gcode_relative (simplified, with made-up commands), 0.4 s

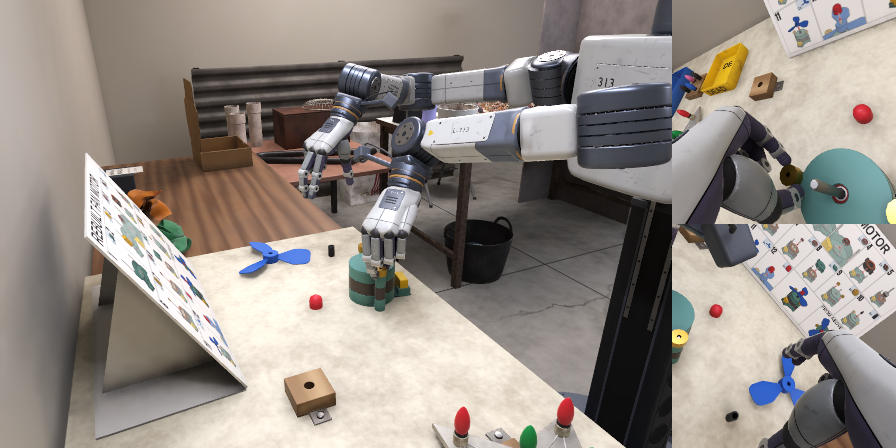R 581 -290 161, 1 1 -100, 94 34 1, 96, tips 15 -11 124, 23 104 125, 7 105 126, -10 40 66, -21 38 59. L 590 -58 83, 0 1 -100, -84 -55 -1, 12, tips 15 -27 124, 15 -64 125, 6 -44 74, -10 -40 66, -22 -39 60. Base. Camera 942 578 462, -36 -85 -38, -92 40 -2

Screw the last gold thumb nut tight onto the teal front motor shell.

T2 G91 G1 X0.4 Y0.2 Z0.1 A-0.1 B0.2 C-17.4 S9.6
T2 M100 (thumb) 0.1 -1.5 -0.5
T2 M100 (index) 0.1 3.4 0.1
